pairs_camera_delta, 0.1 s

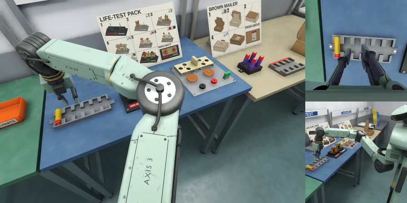R -332 -8 612, -10 54 84, 90 -32 31, 28. Base. Camera 517, -5 -67 -74

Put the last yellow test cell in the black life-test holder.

position x=-46 y=+15 z=+9 rotation rx=-5.3 ry=+5.2 rz=-1.4 grip=-1 | base forward=+0 left=+0 turn_left=+0.0
